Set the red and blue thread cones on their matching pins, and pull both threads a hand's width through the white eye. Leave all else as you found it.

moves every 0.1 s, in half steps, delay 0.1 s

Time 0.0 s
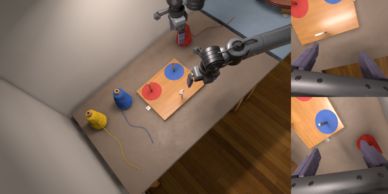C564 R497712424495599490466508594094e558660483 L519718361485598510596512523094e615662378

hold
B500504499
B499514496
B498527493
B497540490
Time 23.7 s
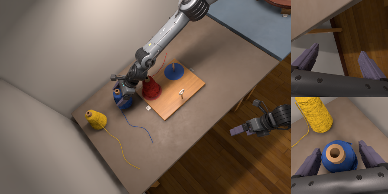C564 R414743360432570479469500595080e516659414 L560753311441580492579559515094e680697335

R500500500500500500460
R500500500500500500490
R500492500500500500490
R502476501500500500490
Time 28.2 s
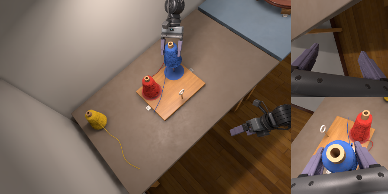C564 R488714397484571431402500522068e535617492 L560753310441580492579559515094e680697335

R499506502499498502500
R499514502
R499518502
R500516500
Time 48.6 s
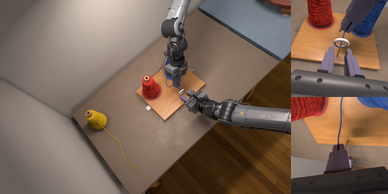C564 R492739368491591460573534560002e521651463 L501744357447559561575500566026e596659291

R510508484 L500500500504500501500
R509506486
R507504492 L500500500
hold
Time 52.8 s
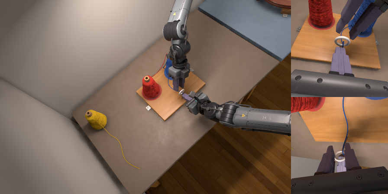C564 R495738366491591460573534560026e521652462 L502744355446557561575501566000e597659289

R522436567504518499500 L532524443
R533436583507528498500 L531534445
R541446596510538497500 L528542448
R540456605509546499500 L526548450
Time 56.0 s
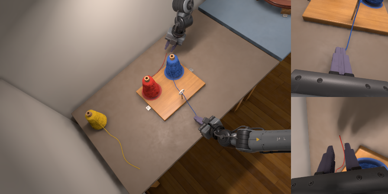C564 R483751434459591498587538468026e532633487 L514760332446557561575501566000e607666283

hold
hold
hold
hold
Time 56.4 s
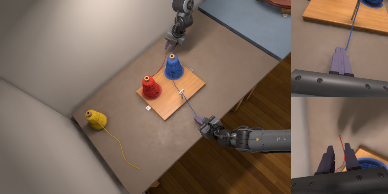C564 R483751434459591498587538468026e532633487 L514760332446557561575501566000e607666283

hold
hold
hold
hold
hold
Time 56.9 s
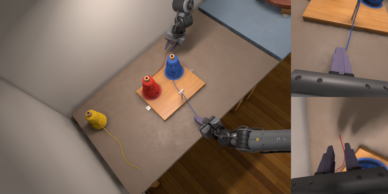C564 R483751434459591498587538468026e532633487 L514760332446557561575501566000e607666283

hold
R500500500500500500491 L500500500500500500526
hold
hold
hold
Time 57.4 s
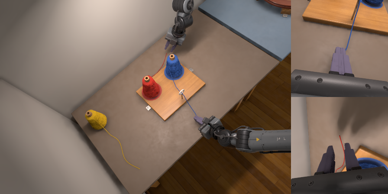C564 R483751434459591498587538468026e532633487 L514760332446557561575501566001e607666283

hold
hold
R497504497499500496500 L503496499
R491510490498498487500 L507486492
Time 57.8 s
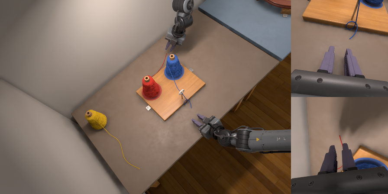C564 R483751434459591498587538468017e532633487 L514760332446557561575501566026e607666283

R482520479498496474500 L512470483
R472534469497494459500 L513452481496498499500
R471540467497494454500 L505438491492494499500
R479540474498496463500 L489434513485490499500
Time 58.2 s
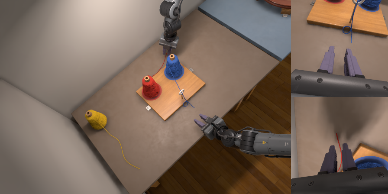C564 R480756430477597496593520470017e529640481 L516754330445558560575501566026e609661275

R488538485498496476500 L475438536484488499500
R495532496500498487500 L467446546484486499500
R498520499 L467458542485488499500
R498510499500500500500 L474470531488492498500e469476517
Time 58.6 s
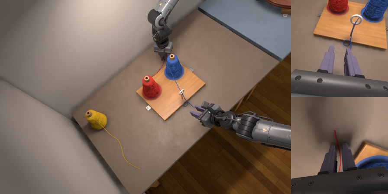C564 R476764426498600494596500473017e524651469 L510739337440565546568510573026e607652271

L485482518492494499500e477484513
L493492508
R500502500
hold
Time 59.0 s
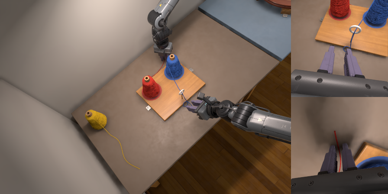C564 R476765426498600494596500473017e524652468 L507736340439568541565513575026e602648273

hold
hold
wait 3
R500502500500500500483
hold
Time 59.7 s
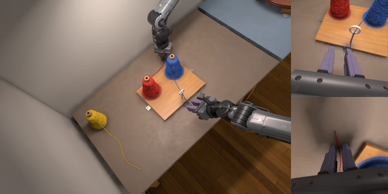C564 R476765426498600494596500473017e524652468 L507736340439568541565513575026e602648273

hold
hold
hold
hold
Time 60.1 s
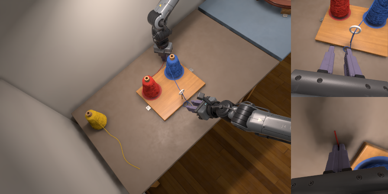C564 R476765426498600494596500473003e524652468 L507736340439568541565513575026e602648273

R500492500 L501494511503504497500
R499476497499502502500 L499486529509512492500
R493452489497512503500e496470518 L496478543511516491500
R487432477495524502500 L495474547513518492500
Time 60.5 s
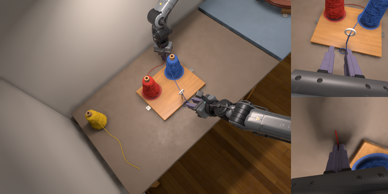C564 R476761425497600493596501471002e524650469 L507734344444568547570508571026e601648274

R479420461492538504500 L497480535511514493500
R472416446489550507500 L497492514
R469416435487558506500 L501498503501502498500
R468418434484562505500
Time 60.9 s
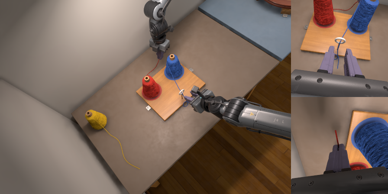C564 R472746417491599489585502447002e523644473 L507730350451567555575501566026e597646277

R470424433482564504500
R478430433480566504500
R488442435476566502500
R498456438474564502500
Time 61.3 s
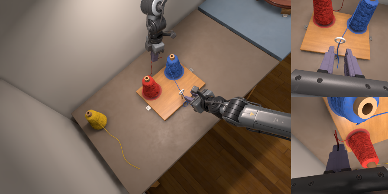C564 R466728402481597483550494414002e522642472 L507730350451567556575501566026e597646277

R509472442473564499500
R521486444471564499500e506510502
R533500448469564498500
R542514451467562497500
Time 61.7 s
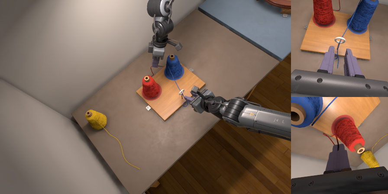C564 R468721389470592475504475403002e522644471 L507730350451567556575501566026e597646277

R552526454465560497500
R557532456464560494500 L500500500
R558538454464556494500
R555542455466550495500e546566501
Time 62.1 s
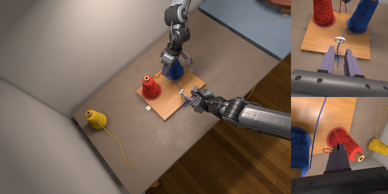C564 R480727378459585468456450425002e527651473 L507730350451567556575501566026e597646277

R546542465474538495500e555572500
R531538479484522497500e547558497
R512526489492510499500e530534498
R503512497
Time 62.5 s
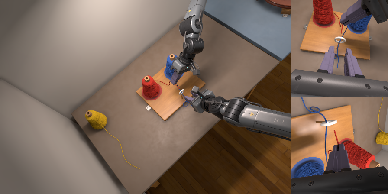C564 R489735371454581465438442447002e537665472 L507730350451567556575500566026e597646277

hold
hold
hold
hold
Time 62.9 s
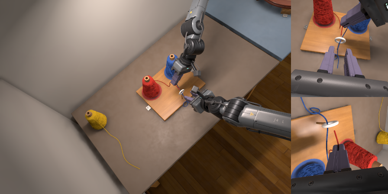C564 R489737371453581464438441448002e539666472 L507730350451567556575501566026e597646277

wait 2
R500508500 L496510505
R501514498e512516496 L490522509499500497500
R507512492e520524492 L487532514495500496500
R514506484e517524489 L483536518495500496500
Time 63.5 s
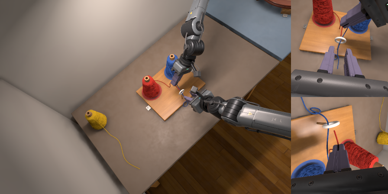C564 R489738371453581464438441448002e540668472 L506732351451568555575500566026e596647280

R517502482e515522488 L483536519497498497500
R517502481e515522488 L485530518
R517502481e515522486 L487522514498500499500
R515502482e515520486 L490516509
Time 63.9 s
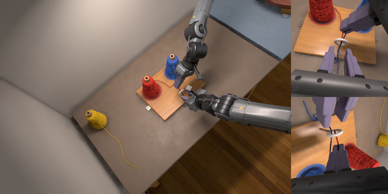C564 R492739367453581464438441448002e543673469 L502740355453570553575500566026e592651289

R508502488e511512491 L494508506
hold
hold
hold
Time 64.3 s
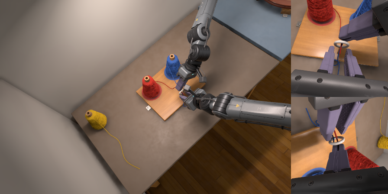C564 R494739364453581464438441448002e546676467 L501742357453571553575500566026e591652292

hold
L500500500500500500474
L500500500
hold
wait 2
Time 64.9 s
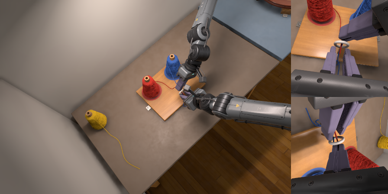C564 R494740364453581464438441448002e546676468 L501742357453571553575500566012e591652292

hold
hold
hold
R500500500500500500524
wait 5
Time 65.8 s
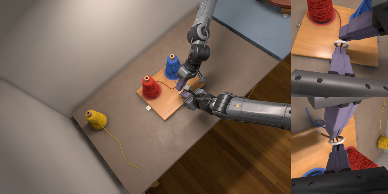C564 R494739364453581464438441448003e546676468 L501742357453571553575500566001e591652292

hold
hold
R505492504 L509500492
R511480512e519504513 L521502482
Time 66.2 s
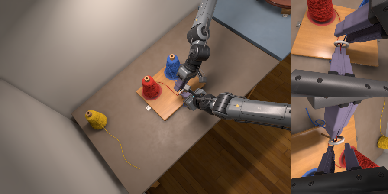C564 R494739364453581464438441448026e546676468 L501742357453571553575500566001e591652292

R524470523e538508524 L538508471
R541462535e551506536 L549518462
R555464548501502503500e565498550 L553528461
R569474559501502504500e576484562 L551540467
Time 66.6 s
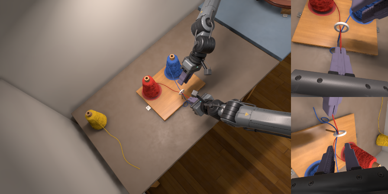C564 R499733369453581464438441448026e553676473 L508744351453571553575501566001e596652284

R581486566501502504500e557456574 L548550470
R586496565502502505500e530436574 L547554474
R581498559502502505500e520440558 L537548477
R572500554501502504500e526458541 L531540479
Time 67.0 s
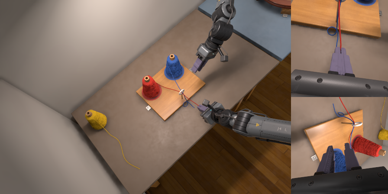C564 R519729384450579466439440449026e565668488 L520756343453571553575500566001e603657278

R559502545501504504500e531478527 L520528486
R541500535e531490515 L508512494
R523500520e525496508
R508500507e512502502
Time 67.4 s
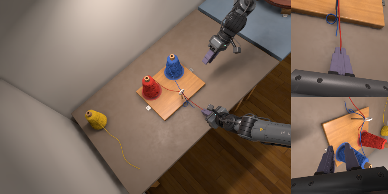C564 R531729393448578467440438449026e570661495 L524761341453571553575500566001e606660278

Re503502499
R498500499
hold
hold
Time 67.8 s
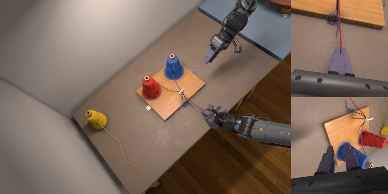C564 R531729394447578467440438450026e572661495 L524761341453571553575500566001e606660278

R500500500
hold
hold
hold
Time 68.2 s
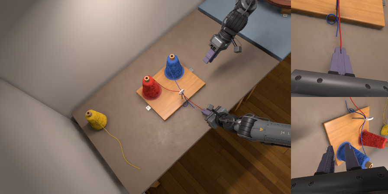C564 R531729394447578467440438450026e572661495 L524761341453571553575500566001e606660278

hold
hold
hold
hold
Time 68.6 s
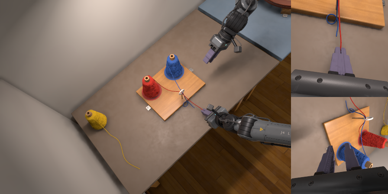C564 R531729394447578467440438450026e572661495 L524761341453571553575500566001e606660278

hold
hold
R500500500500500500540 L500500500500500500540
R500500500500500500540 L500500500500500500540
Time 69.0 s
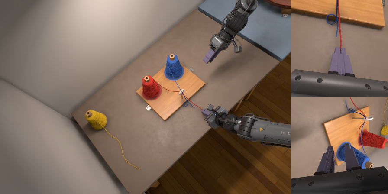C564 R531729394447578467440438450026e572661495 L524761341453571553575500566001e606660278

R500500500500500500540 L500500500500500500540
R500500500500500500540 L500500500500500500540
R500500500500500500540 L500500500500500500540
R500500500500500500540 L500500500500500500540
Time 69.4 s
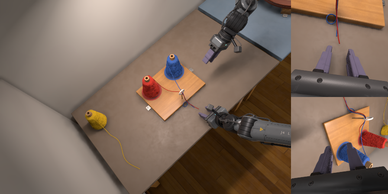C564 R531729394447578467440438450043e572661495 L524761341453571553575500566043e606660278

R500500500500500500540 L500500500500500500540
R500500500500500500530 L500500500500500500529
hold
hold
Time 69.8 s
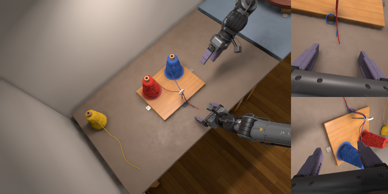C564 R531729394447578467440438450089e572661495 L524761341453571553575500566094e606660278

hold
hold
L501496498
L507482492
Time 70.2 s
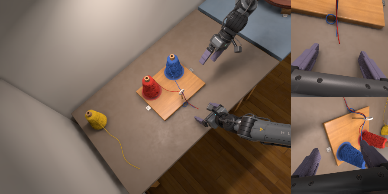C564 R531729394447578467440438450094e572661495 L524761341453571553575500566094e606660278

L514464484
L519440475496496501500
L520418473494494500500
L514398477489490502500
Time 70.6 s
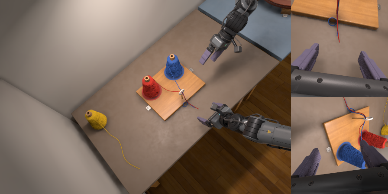C564 R531729394447578467440438450094e572661495 L527750337452572550574502567094e609654270

L505386485482486504500
L501390492480484504500
L498402495482484504500
L497424497486488504500
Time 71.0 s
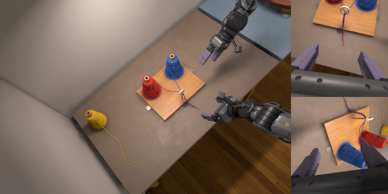C564 R531729394447578467440438450094e572661495 L528729334446575537567512573094e612639260

L497448497490492503500e491462495
L499474497
L500492500
hold
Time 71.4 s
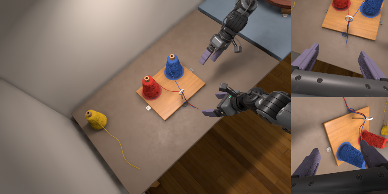C564 R531729394447578467440438450094e572661495 L528717333442577528562519576094e611631258

hold
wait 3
R503500499
hold
hold
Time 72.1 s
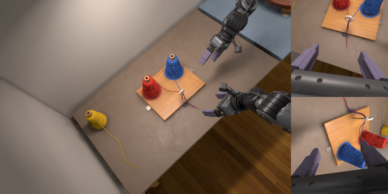C564 R531729394447578467440438450094e572661495 L528717333442577528562519576094e611631258

hold
hold
hold
hold
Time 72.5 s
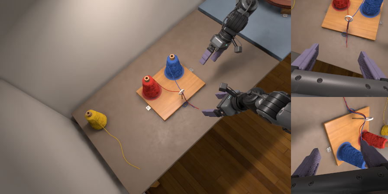C564 R531729394447578467440438450094e572661495 L528717333442577528562519576094e611631258

hold
hold
hold
hold
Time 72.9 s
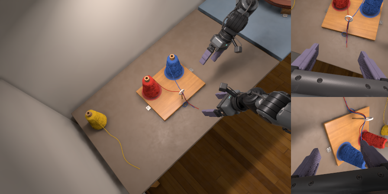C564 R531729394447578467440438450094e572661495 L528717333442577528562519576094e611631258

done
